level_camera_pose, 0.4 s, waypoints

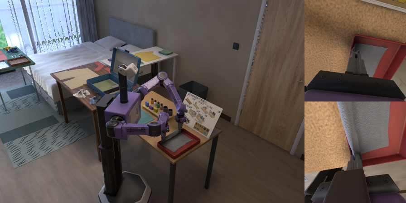R 105 1307 1598, 2 100 -3, 65 -4 -76, 4. L 261 1299 1730, 3 100 -2, 65 -4 -76, 5. Base. Camera 2207, 0 51 86, 100 -1 0
R526827650502600497565496424004 L565825683503600498565496424005 B500500500

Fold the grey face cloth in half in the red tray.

R530828645508598482563481425001 L569826678516598489564481426000
